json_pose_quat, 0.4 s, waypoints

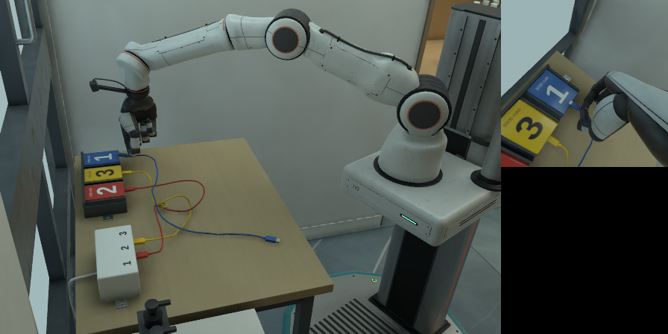R 532 -591 39, 16 41 -90, -29 -85 -44, 0, tips 25 59 156, 27 74 157, 10 64 88, -14 61 79, -32 59 72. Base. Camera 1056 572 773, -55 -66 -52, -78 62 4
{"arm": {"position": [0.532, -0.591, 0.039], "rotation": [0.220, -0.961, 0.159, -0.048], "gripper": 0.000, "thumb": [0.025, 0.059, 0.156], "index": [0.027, 0.074, 0.157], "middle": [0.010, 0.064, 0.088], "ring": [-0.014, 0.061, 0.079], "little": [-0.032, 0.059, 0.072]}, "base": [0.000, 0.000, 0.000]}

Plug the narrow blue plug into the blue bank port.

{"arm": {"position": [0.531, -0.591, 0.039], "thumb": [0.025, 0.068, 0.149], "index": [0.029, 0.064, 0.151], "middle": [0.010, 0.064, 0.087], "ring": [-0.014, 0.062, 0.078], "little": [-0.032, 0.060, 0.071]}, "base": [0.000, 0.000, -0.001]}
